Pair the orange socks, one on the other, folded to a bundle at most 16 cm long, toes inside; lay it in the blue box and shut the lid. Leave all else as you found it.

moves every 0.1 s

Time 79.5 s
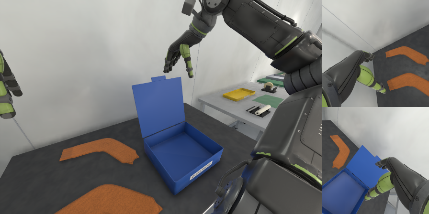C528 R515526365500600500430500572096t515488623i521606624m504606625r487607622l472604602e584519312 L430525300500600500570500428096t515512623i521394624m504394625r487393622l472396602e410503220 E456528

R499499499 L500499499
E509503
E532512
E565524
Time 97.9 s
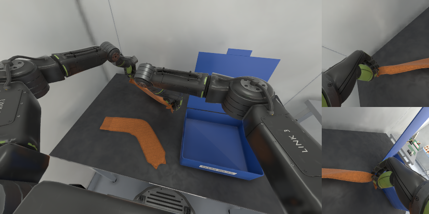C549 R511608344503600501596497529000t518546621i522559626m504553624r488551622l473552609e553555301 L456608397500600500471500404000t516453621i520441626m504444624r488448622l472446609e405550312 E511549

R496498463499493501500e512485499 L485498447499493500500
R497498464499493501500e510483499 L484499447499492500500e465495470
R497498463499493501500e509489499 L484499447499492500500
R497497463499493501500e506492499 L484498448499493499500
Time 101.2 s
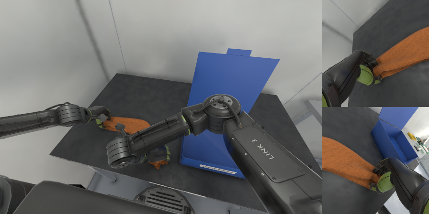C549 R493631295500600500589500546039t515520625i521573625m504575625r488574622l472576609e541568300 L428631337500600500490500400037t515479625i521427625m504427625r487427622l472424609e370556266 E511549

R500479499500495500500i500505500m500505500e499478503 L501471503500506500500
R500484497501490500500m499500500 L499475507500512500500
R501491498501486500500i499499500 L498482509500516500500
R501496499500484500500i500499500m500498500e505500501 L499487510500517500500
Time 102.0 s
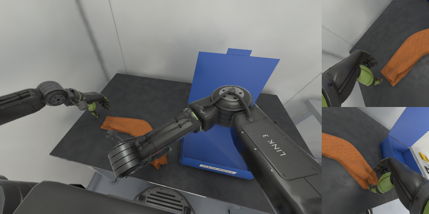C549 R493624295501600501564499577047t515516625i521578625m504578625r488578622l472580609e545562301 L427617344500600500450500413041t515481625i521425625m504425625r487425622l472422609e369555264 E511549

R501500499501482500500e510508500 L499492510500518500500
R501500499501482500500e511507500 L498492510500518500500
R500499499500483500500e511506500 L498491510501518500500
R500500499500483500500e512510499 L498492509501517500500
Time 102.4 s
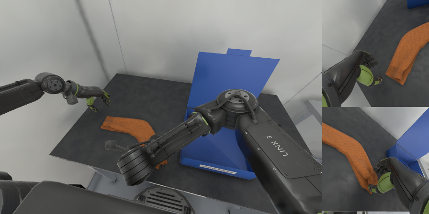C549 R493624295501600501541499591047t515516625i521578625m504578625r488578622l472580609e550565301 L426614349500600500429500430041t515481625i521425625m504425625r487425622l472422609e371554269 E511549

R500500498501483500500e514508500 L499492509500517501500
R501499499501483500500e515508499 L499491510500518501500
R501500499500483500500e515509498 L499491510500518500500
R501500499500483500500e517509498 L498492509500517500500
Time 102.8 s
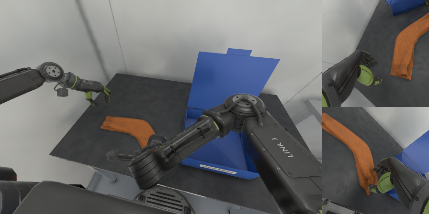C549 R493624295501600502516498599047t515516625i521578625m504578625r488578622l472580609e557569301 L425610354500600500413500451041t515481625i521425625m504425625r487425622l472422609e373553276 E511549

R500500499500482501500e518507497 L498492509500518500500
R500500498501482501500 L498491509500518501500
R501500499501483500500 L499491510501517501500
R501500499500483500500e518498498 L499492510500517500500
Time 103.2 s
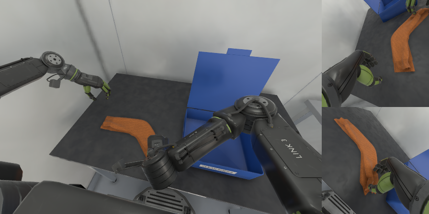C549 R492625295500600503493497600047t515516625i521578625m504578625r488578622l472580609e564569300 L424607357500600500404500472041t515481625i521425625m504425625r487425622l472422609e378552284 E511549

R500500499500483500500 L498491509500518500500
R500501499500483500500 L499491509500517501500
R501502499500483500500 L500494506500512501500e512494515
R501503499501483501500 L500497502500505500500e506496508
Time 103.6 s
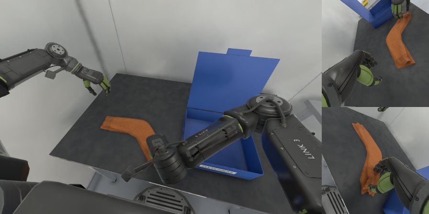C549 R492626295500600502464498593047t515516625i521578625m504578625r488578622l472580609e572567299 L423604362500600500400500499041t515481625i521425625m504425625r487425622l472422609e383551293 E511549

R501508498501487501500
R500513498500494500500
R500516499
R501516499
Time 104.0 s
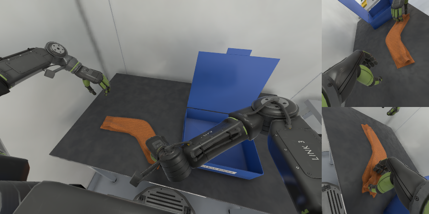C549 R492631295500600503453497588047t515516625i521578625m504578625r488578622l472580609e575569298 L423604362500600500400500500041t515481625i521425625m504425625r487425622l472422609e384550293 E511549

R501511499
R501505499
hold
Rt501500500
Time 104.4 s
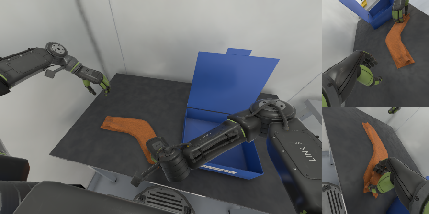C549 R492633295499600503453497588047t514516624i521577625m504577625r488578622l472580609e575570298 L423604362500600500400500499041t515481625i521425625m504425625r487425622l472422609e383550294 E511549

Rm500501500
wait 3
Ri500501500
hold
hold
Rt501505500i500496500m500496500r500495500l500495500
R502504499 L500499500
Ri500495500m500496500r500495500
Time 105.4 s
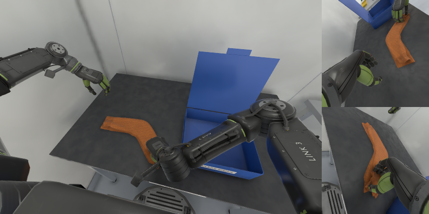C549 R492633295499600503453497588043t515517624i521575625m504574625r488574622l472576609e575570298 L423604363500600500400500499041t515481625i521425625m504425625r487425622l472422609e384550294 E511549

Ri500496500m500496500r500495500l500495500
Rt500504500i500496500m500496500
Rt500505500i500496500m500496500
Rt501507499m500499500r500497500l500498500
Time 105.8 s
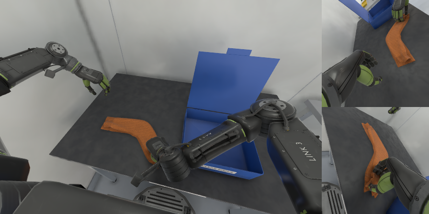C549 R492633295499600503453497588037t515518624i521571625m504570625r488570622l472571609e575570298 L423604363500600500400500499041t515481625i521425625m504425625r487425622l472422609e384550294 E511549

Rt502519496i500492498m500497499r500497500l500497500
Rt503528492i500486496m500494498r500497500 L501498499
Rt502525493i499486497m500493499r500497500l501497500
Rt501514496i499490498m500494500r500497500l501497500
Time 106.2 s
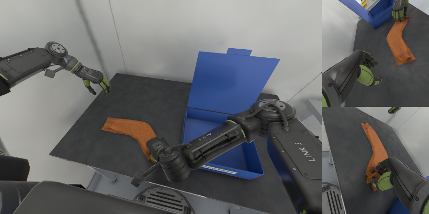C549 R492633295499600503453497588006t517542619i521562623m504565623r488566622l472568609e575571297 L423604362500600500400500499041t515481625i521425625m504425625r487425622l472422609e384550293 E511549

Rt500503500i500495499r500496500l500495500
Rt500498502i500496500r500495500l500495500
Rt500503500i500494499m500496500r500495500l500495500
Rt501512495i499489497m500494499
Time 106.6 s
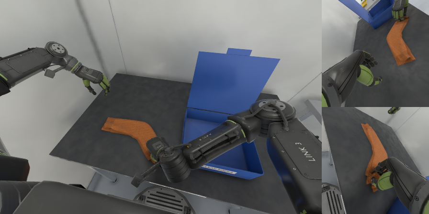C549 R492633295499600503453496588005t516541620i521560624m504561624r488560622l472562609e575571297 L423604362500600500400500499041t515481625i521425625m504425625r487425622l472422609e384550293 E511549

Rt501514494i500489497m500494499r500497500l500497500
Rt501514494i500489496m500494498
R502501498i500488496r500498500l500498500
R502496498t501515494m501494498r500498500l500498500
R500489499i499488496
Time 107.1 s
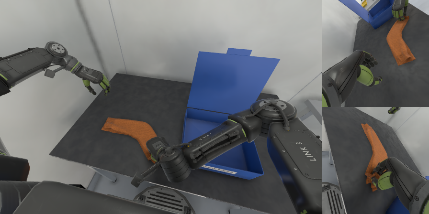C549 R492632295499600503454497588003t516542621i521559624m504560624r488557622l472559609e575570297 L423604362500600500400500499041t515481625i521425625m504425625r487425622l472422609e384550293 E511549

R497480502i499488496m501493498r500498500
R493474505t502516493i499487496m500493498r500498500l500499500
R491472506l500498500e492481505
R492475506t502517493i499486496m500493498r500498500e492482504
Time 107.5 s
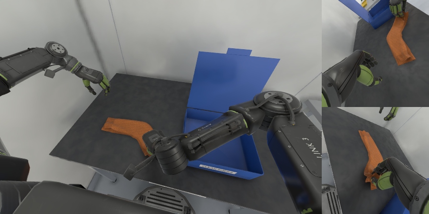C549 R489622297499600503454497589002t517541621i521558625m504558624r488555622l472557609e573564299 L423604362500600500400500499041t515481625i521425625m504425625r487425622l472422609e384550293 E511549

R496485503t502518493i499486495m500493498l500498500e496490502
Re499496501
R501499499t502520491i500485494m500492497r500498500l500498500
Ri500484494m501491497
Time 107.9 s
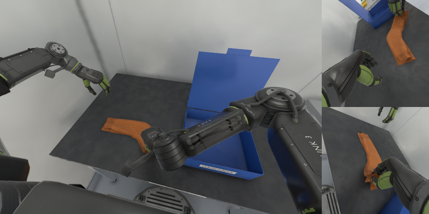C549 R488619298499600503454497589002t517541622i521558625m504558625r488553622l472555609e573561299 L423604362500600500400500499041t515481625i521425625m504425625r487425622l472422609e384550293 E511549

Rr500498500
Rl500499500
Rt501521491r500498500
Ri498484494m500491496l500499500
R498495502500498500500
R490483510500491500500t501522490l501499500
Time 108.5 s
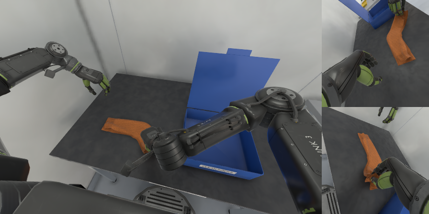C549 R488619298499600503453497588002t517541622i520558626m504557626r487551622l472553609e573561299 L423604362500600500400500499041t515481625i521425625m504425625r487425622l472422609e384550293 E511549

R481473518500485500500i500483493m500491496
R475473523500483501500l500499500
R471479526500482501500
R469488528500482500500m501491496r500499500
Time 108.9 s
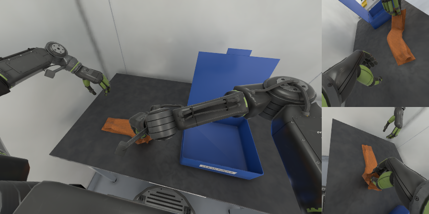C549 R477609308499600502433498574001t517541622i522558626m503556625r488551622l472552609e571553300 L423604362500600500400500499041t515481625i521425625m504425625r487425622l472422609e384550293 E511549

R468498529500482500500t501522490
R469508528501482501500
R473517525501482501500e478528502
R477527521500482501500i498482493l500499500e480544499
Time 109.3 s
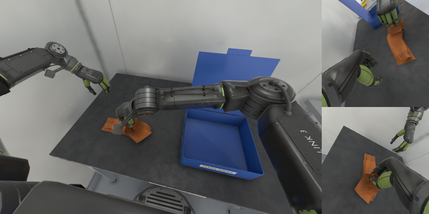C549 R464611321499600502415498553000t518542622i522558626m504556625r488550622l472552609e562557301 L423604362500600500400500499041t515481625i521425625m504425625r487425622l472422609e384550293 E511549

R482533516500482501500e481541497
R489530510501485500500i497482493e486533495
R494526505501489500500t500522490m501491496e488527495
R497523502500491500500e491522495
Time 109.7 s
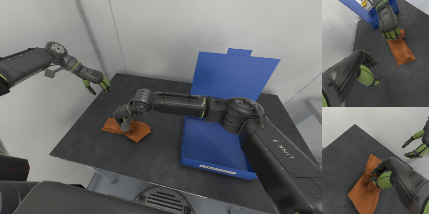C549 R458624326498600501406498533000t518542623i521557626m504555625r488550622l472551609e556572300 L423604362500600500400500499041t515481625i521425625m504425625r487425622l472422609e384550293 E511549

R499520501500492500500t501521490i499483493m500492496e493515496
R499510500t499510495i500492496m500499498r499506500l499506501
Rt498492501i500505499m500509500r500515500l499515501
R501500498t497483502i499512499m500514500r500519500l500518500
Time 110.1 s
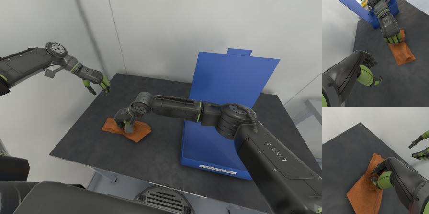C549 R457629327498600501404498526002t518541622i522559625m504558625r487556622l471557610e554576299 L423604362500600500400500499041t515481625i521425625m504425625r487425622l472422609e384550293 E511549

Rt497481502i499512500m500514500l501512499
Rt498483501m500508500r500508500l501506499
Rt499488500i500503500l501504499
Rm500499500
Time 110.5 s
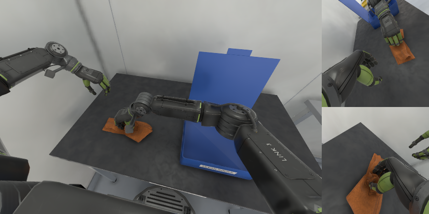C549 R457630327498600501404498526035t515521624i521570625m504571625r487570622l472570609e554576299 L423604362500600500400500499041t515481625i521425625m504425625r487425622l472422609e384550293 E511549

R500494499m500499500
R498479500t500499500l500501500
R496464500t500503500
R495458501t501506500
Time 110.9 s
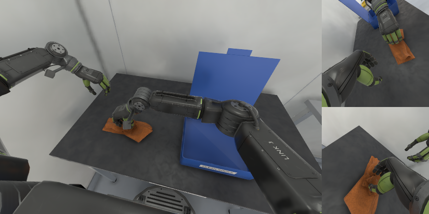C549 R456622327498600501404498526037t514518624i521570625m504570625r487571622l472572609e553572300 L423604362500600500400500499041t515481625i521425625m504425625r487425622l472422609e384550293 E511549

R495463500
R498479499
R500493499
hold
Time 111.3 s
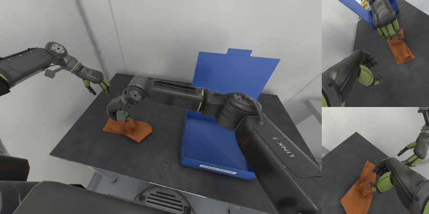C549 R455612327498600501404498526032t515523624i521570625m504570625r487571622l472572609e552567301 L423604362500600500400500499041t515481625i521425625m504425625r487425622l472422609e384550293 E511549

hold
hold
hold
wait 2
R523494498500507500500t500495500i500505500m500505500r500505500l500505500
